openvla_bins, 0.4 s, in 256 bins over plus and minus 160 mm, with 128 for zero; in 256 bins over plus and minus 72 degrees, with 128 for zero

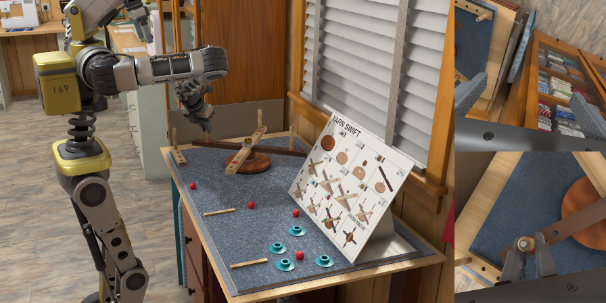R -76 -86 1862, 31 62 72, 83 20 -52, 13. L -327 -452 1981, 26 84 47, -43 -34 84, 110. Base. Camera 778, -2 -92 -39

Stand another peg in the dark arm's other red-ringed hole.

128 126 127 128 128 128 60 128 128 128 128 128 128 255 128 128 128
